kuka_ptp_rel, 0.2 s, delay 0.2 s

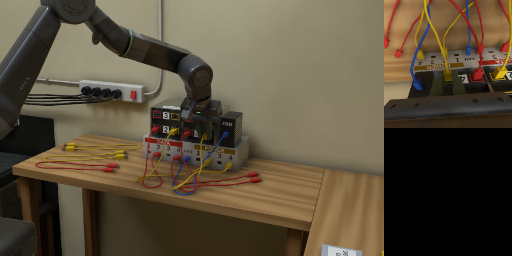R joints 43 47 61 19 52 -44, 551 -470 115, 44 -6 -90, 15 99 0, 16. Torso joints 361. Camera -705 -684 494, 94 19 -27, 21 -98 2

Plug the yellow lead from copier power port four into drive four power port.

PTP_REL {A1 0.05, A2 -0.03, A3 -0.12, A4 0.19, A5 0.26, A6 -0.06}
GRIP(0.0)
